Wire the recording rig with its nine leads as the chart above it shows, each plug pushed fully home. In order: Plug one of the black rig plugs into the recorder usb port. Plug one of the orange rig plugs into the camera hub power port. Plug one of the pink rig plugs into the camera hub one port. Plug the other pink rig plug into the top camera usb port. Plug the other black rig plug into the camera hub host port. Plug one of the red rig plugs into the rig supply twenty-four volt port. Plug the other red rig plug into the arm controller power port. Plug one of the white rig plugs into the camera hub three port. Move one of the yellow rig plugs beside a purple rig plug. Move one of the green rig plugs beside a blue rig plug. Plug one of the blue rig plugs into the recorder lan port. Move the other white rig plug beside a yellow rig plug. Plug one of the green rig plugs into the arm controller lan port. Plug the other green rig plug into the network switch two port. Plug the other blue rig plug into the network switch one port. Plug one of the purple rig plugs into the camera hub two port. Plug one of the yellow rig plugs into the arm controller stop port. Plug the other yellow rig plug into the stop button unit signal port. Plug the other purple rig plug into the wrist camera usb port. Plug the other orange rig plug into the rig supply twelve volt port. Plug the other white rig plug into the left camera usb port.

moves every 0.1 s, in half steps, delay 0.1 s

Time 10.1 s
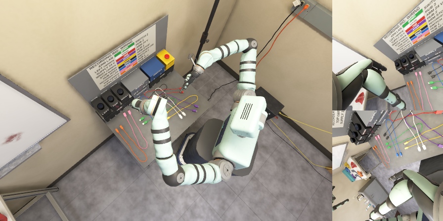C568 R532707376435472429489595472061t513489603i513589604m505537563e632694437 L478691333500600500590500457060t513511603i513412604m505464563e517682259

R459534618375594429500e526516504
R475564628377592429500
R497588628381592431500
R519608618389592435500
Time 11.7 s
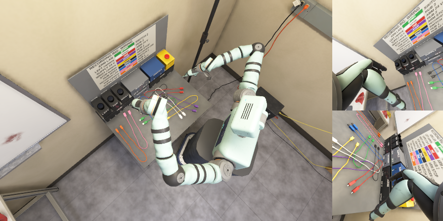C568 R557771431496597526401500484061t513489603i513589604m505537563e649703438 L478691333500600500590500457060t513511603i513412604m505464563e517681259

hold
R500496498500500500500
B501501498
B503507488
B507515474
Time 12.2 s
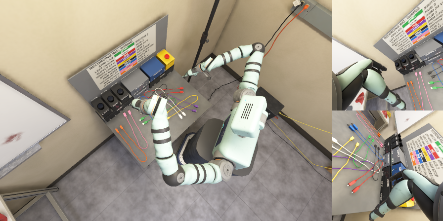C568 R557771431496597525401500484061t513489603i513589604m505537563e649703438 L478691334500600500590500456060t513511603i513412604m505464563e517681259

B511523459
B514530447
B517536438
B520539432
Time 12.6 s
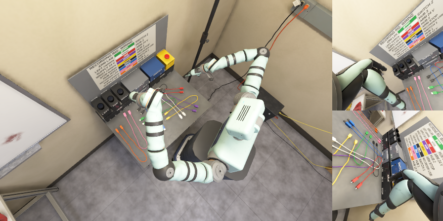C568 R563771431499597526400500496061t513489603i513589604m505537563e655703427 L473691343500600500584500446060t513511603i513412604m505464563e503682264

R502498498 B520539430
B519538432
B518535438
B515530447
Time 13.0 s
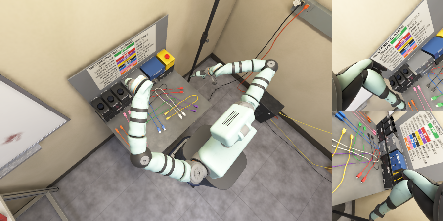C568 R573771428505597525401500517061t513489603i513589604m505537563e664703406 L467691361500600500571500430060t513511603i513412604m505464563e481681279

B511524459
B507516473
B503507487
hold
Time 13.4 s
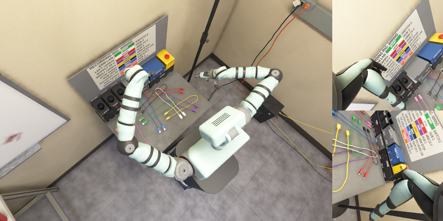C568 R579771426508597525404500529061t513489603i513589604m505537563e667704391 L465692373501600500562500421060t513511603i513412604m505464563e469681289

hold
hold
hold
hold
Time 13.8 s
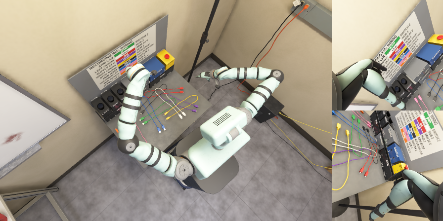C568 R581771426507597525405500530061t513489603i513589604m505537563e667704391 L467691374500600500561500421060t513511603i513412604m505464563e468681290

hold
hold
hold
L502520498498498504500t500498501i500502501
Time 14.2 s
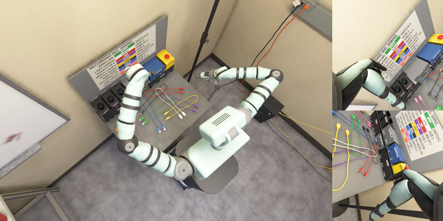C568 R580771426508597525405500530061t513489603i513589604m505537563e667704391 L466691374500600500561500421060t513511603i513412604m505464563e468681290

L500548502496496506500t500493501i500508501
L498568504494496508500t500488501i500512501
L498578504492496508500t500488501i500512500
L498582504492494508500i500511500
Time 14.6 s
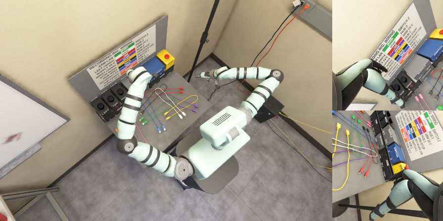C568 R581771426508597525405500530061t513489603i513589604m505537563e667703391 L466701375496600497563500422050t513505604i513421606m505464563e466684290

L500584504492494510500t500494499i500511500
L502582504490496510500t500497498i500511500
L500582504490494510500t500493499i500511500
L500584504492494510500t500490500i500506500
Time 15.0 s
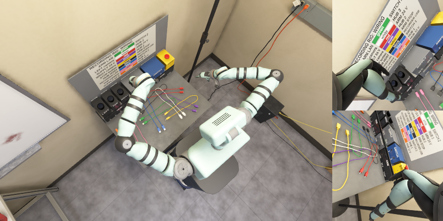C568 R581771426508597525405500530061t513489603i513589604m505537563e667704391 L466720376489599490566500425033t513495605i513435606m505464563e464690292

L500584504492496508500t500489500i500505500
L498584504492494508500t500489500
L498584504492494510500t500497500i500507499
L500582504490494510500t501486497i502518495m500500498
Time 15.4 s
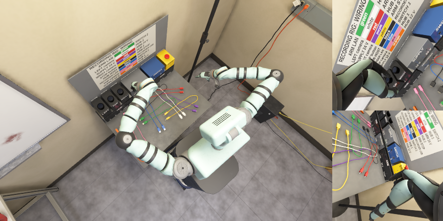C568 R581771426508597525405500530061t513489603i513589604m505537563e667704391 L465739378483597483570500428017t513483605i513442606m505464562e463696297

L500584504490494508500t500497500i499500500m500499500
L498584504492496508500i499494501
L498582504492496510500m500500501
L500584506492494510500
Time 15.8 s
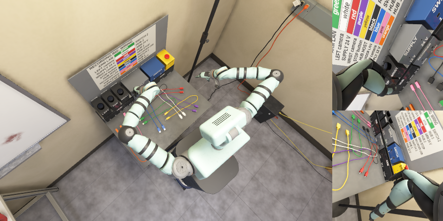C568 R581771426508597525405500530061t513489603i513589604m505537563e667704391 L465758379477594475572500431009t513477604i513447605m505463562e464703305

L500584506490494508500
L498584504490494508500
L498584504492496510500
L500582504492496510500
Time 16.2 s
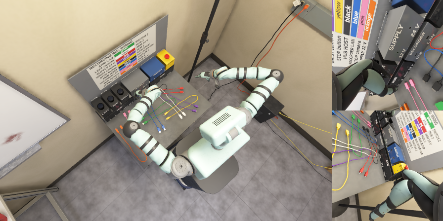C568 R581771426508597525405500530061t513489603i513589604m505537563e667704391 L465778381472590466576499435012t513478605i513443605m505463563e467713313

L500584504492494508500
L498584504492494508500
L498580504492496508500
L500568504492498506500
